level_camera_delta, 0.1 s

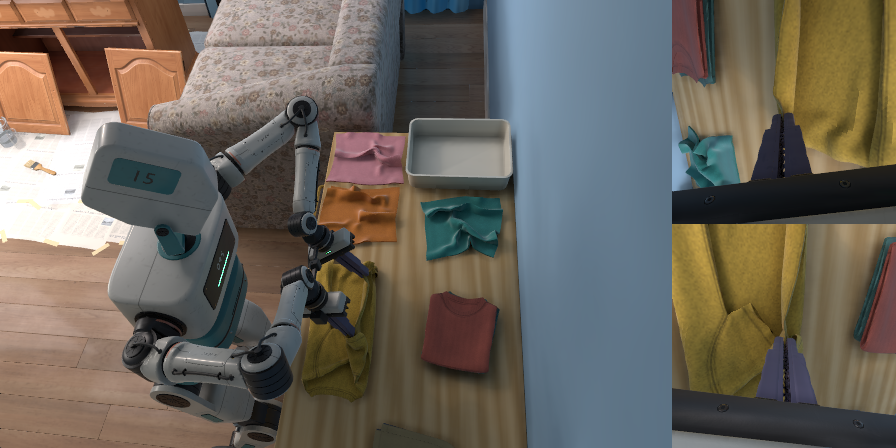R -128 1412 714, 37 93 -5, 90 -37 -23, 3. L -86 1435 907, 54 84 -7, -84 54 -4, 3. Base. Camera 1493, -9 79 60, 99 11 0

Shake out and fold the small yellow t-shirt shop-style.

R485511502501506495498 L491508501501502493497 B500500500
